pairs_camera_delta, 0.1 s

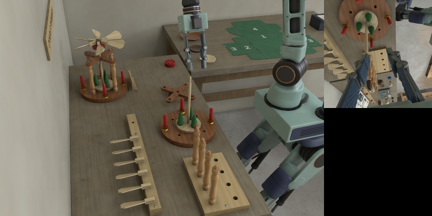R 131 -166 1298, 12 97 22, 96 -17 24, 42. Base. Camera 900, -1 -82 -58

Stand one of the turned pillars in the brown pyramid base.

position x=-6 y=+24 z=-43 rotation rx=-0.5 ry=-9.5 rz=-6.7 | base forward=+0 left=+0 turn_left=+0.0
